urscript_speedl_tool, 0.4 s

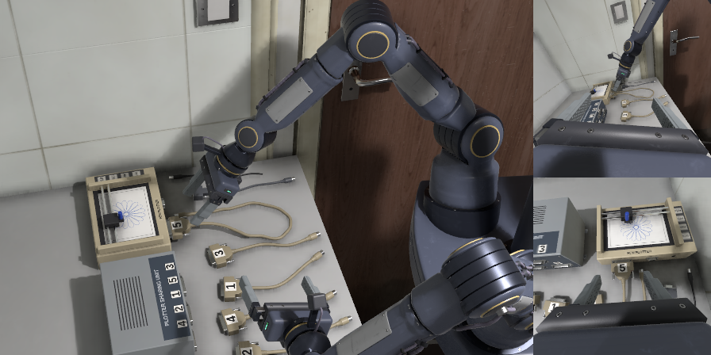R -129 1379 1271, -58 80 -14, -24 0 97, 76. L 40 1237 954, -32 17 93, 91 32 25, 110. Camera 1468, 1 71 70, 100 -2 0

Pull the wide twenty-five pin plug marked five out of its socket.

speedl(in_tool([-0.003, 0.001, 0.109, 0.00, 0.00, 0.00]), a=5) # right
rq_move(79) # right
speedl(in_tool([0.001, 0.001, 0.000, 0.00, 0.00, 0.00]), a=5) # left
rq_move(0) # left
